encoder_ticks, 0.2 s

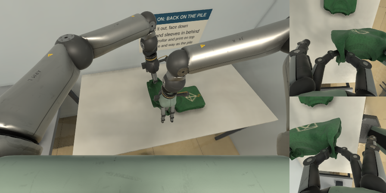R joints 101 27 -110 127 -72 -9 -4, 416 -96 302, 13 2 -99, -97 -20 -13, 1, tips 0 -22 144, 23 83 143, 0 -3 144, -23 78 145. L joints 85 0 -87 56 -84 2 157, 591 -56 308, -5 -16 -99, -98 -20 8, 2, tips 0 20 144, 23 -78 145, 0 1 144, -23 -87 141. Torso joints 932. Base. Head 0 57. Camera 126 0 845, 54 0 -84, 0 -100 0
3201,2355,792,3492,1230,1950,2003,1,0,-22,144,23,83,143,0,-3,144,-23,78,145,3019,2052,1059,2688,1091,2069,3839,2,0,20,144,23,-78,145,0,1,144,-23,-87,141,932,0,0,2048,2048,2700

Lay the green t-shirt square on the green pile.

3201,2355,792,3492,1229,1951,2004,0,0,5,131,23,88,140,0,-35,117,-23,78,145,3019,2052,1059,2689,1091,2069,3839,0,0,-6,131,23,-79,145,0,35,117,-23,-89,141,932,23,-59,2047,2047,2700
